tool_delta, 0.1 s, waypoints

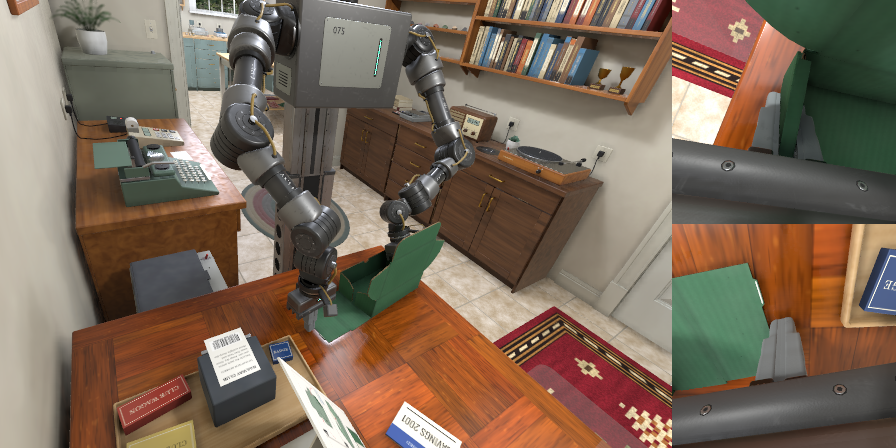R 16 647 577, 2 100 1, -74 2 -67, 0. L 313 646 799, 37 83 -41, -74 0 -67, 9. Base. Camera 668, 7 52 85, 99 -13 0

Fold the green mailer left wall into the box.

R501500506497500500500 L498500503500503501497 B500500500
